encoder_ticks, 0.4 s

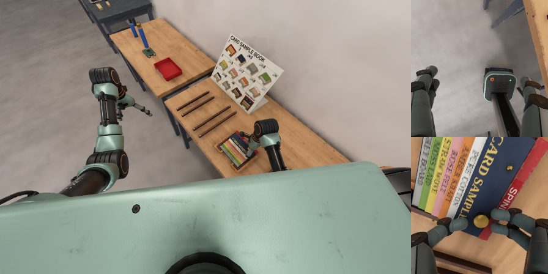R joints -11 10 113 11 -101 35, 357 -277 901, 0 0 -100, 86 -51 0, 32, tips 0 -25 129, 12 24 130, -12 24 131. L joints 32 10 81 9 -112 88, 566 305 1021, 0 0 -100, 0 -100 0, 126, tips 0 75 145, 12 -74 147, -12 -74 147. Torso joints 869. Base. Camera 115 -7 1609, 44 -5 -90, -12 -99 0
1923,2165,3331,2168,896,2447,32,0,-25,129,12,24,130,-12,24,131,2407,2158,2966,2150,770,3053,126,0,75,145,12,-74,147,-12,-74,147,869,0,0,2048

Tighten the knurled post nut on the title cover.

1914,2164,3336,2165,902,1845,21,0,-19,129,12,19,130,-12,19,131,2407,2158,2966,2150,770,3053,126,0,75,145,12,-74,147,-12,-74,147,868,0,0,2048
